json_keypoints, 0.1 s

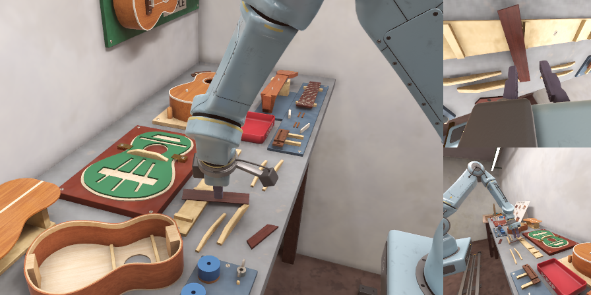R 496 -51 40, 10 -36 -93, 23 -90 38, 34. Base. Camera 282 548 488, 29 -82 -49, -94 -34 2
{"arm": {"points": [484.2, -8.0, 151.6, 490.0, -27.1, 30.2, 502.3, -75.9, 50.6]}, "base": [0.0, 0.0, 0.000]}

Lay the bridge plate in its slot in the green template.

{"arm": {"points": [484.2, -5.0, 149.0, 490.0, -25.7, 27.8, 502.3, -74.2, 48.8]}, "base": [0.0, 0.2, 0.000]}
